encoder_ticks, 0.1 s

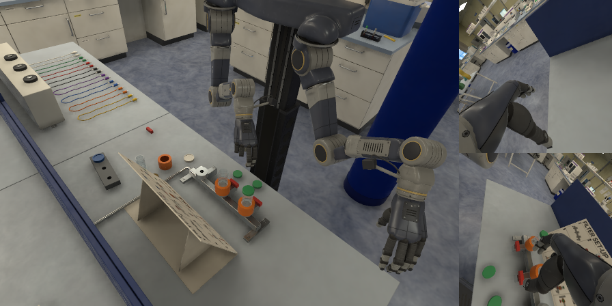R joints -52 20 -11 103 -2 -86 9, 296 175 205, 0 -1 -100, 60 80 -1, 63, tips 15 8 124, 24 86 125, 6 86 125, -10 40 66, -22 39 60. L joints 69 46 -1 80 23 -95 -31, 343 659 283, -1 0 -100, -87 -50 0, 96, tips 15 12 123, 21 -106 124, 4 -106 125, -13 -107 122, -28 -104 102. Torso joints 765. Base. Camera 874 627 895, -53 -50 -68, -71 70 4
1455,2274,1928,3215,2021,1072,2151,63,15,8,124,24,86,125,6,86,125,-10,40,66,-22,39,60,2838,2567,2036,2960,2305,970,1700,96,15,12,123,21,-106,124,4,-106,125,-13,-107,122,-28,-104,102,765,0,0,2048

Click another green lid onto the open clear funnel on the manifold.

1477,2268,1927,3214,2098,1084,2042,63,15,8,124,24,86,125,6,86,125,-10,40,66,-21,39,59,2838,2567,2036,2960,2305,970,1700,96,15,12,123,21,-106,124,4,-106,125,-13,-107,122,-28,-104,102,765,0,0,2048
